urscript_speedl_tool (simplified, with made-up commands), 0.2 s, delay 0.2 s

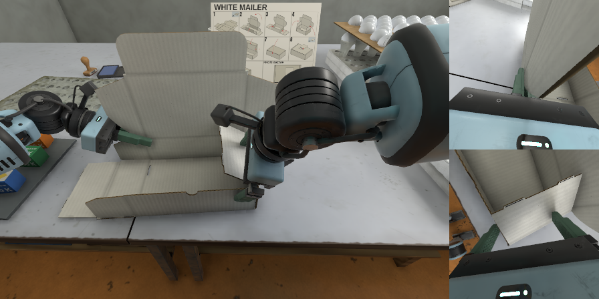R 38 313 270, -26 89 37, 13 -34 93, 110. L -189 327 373, 92 40 4, 5 0 -100, 3. Base. Head 6 44. Camera 1149, 0 69 72, 100 0 0

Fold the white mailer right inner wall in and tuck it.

right: speedl(in_tool([-0.017, -0.013, 0.098, 0.62, -0.34, -0.37]), a=5)
right: rq_move(0)
left: speedl(in_tool([0.000, 0.000, 0.000, 0.00, 0.00, 0.00]), a=5)
left: rq_move(255)
set_base([0.000, 0.000, 0.00])
set_head([0.00, 0.00])
